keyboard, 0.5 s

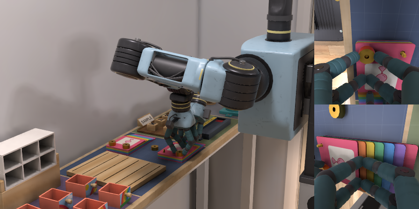R 97 613 1595, -28 84 -46, 42 54 73, 0, tips 19 -10 131, 19 1 127, -19 -2 126, -19 -15 130. L 75 598 1503, 4 100 8, -87 -1 49, 19, tips 19 17 131, 19 -17 131, -19 -6 127, -19 6 127. Base. Camera 1455, 0 29 96, 100 1 0

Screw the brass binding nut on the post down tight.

L> d5 s8 e33 x15
